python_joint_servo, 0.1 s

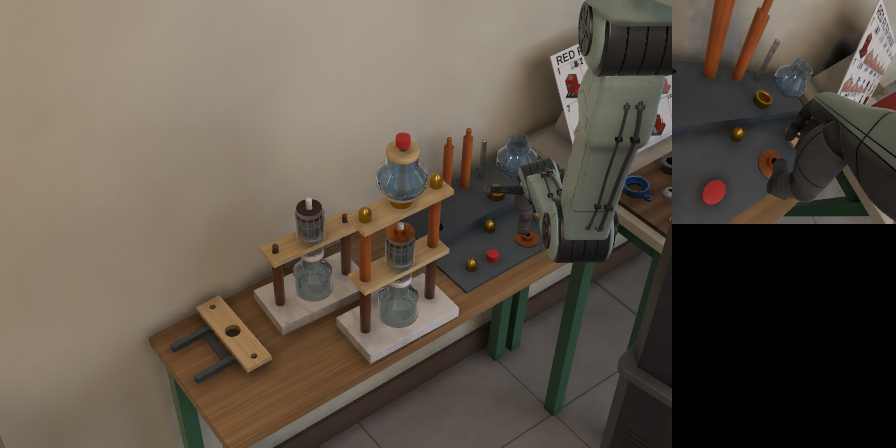R joints 46 3 66 -16 -33 26, 417 -367 70, 2 -2 -100, 49 -87 3, 19, tips 22 29 129, 23 83 130, 8 53 90, -13 48 80. Torso joints 838. Base. Camera -410 994 1509, 53 -51 -68, -71 -71 -2
arm.servo_j([0.802, 0.059, 1.158, -0.286, -0.574, 0.445])
arm.gripper.move(0.019)
arm.move_thumb(0.022, 0.029, 0.129)
arm.move_index(0.023, 0.083, 0.130)
arm.move_middle(0.008, 0.053, 0.090)
arm.move_ring(-0.013, 0.048, 0.080)
torso.move(0.838)
base.move(0.000, 0.000, 0.000)

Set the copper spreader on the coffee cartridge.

arm.servo_j([0.839, 0.099, 1.021, -0.295, -0.461, 0.433])
arm.move_middle(0.008, 0.053, 0.089)
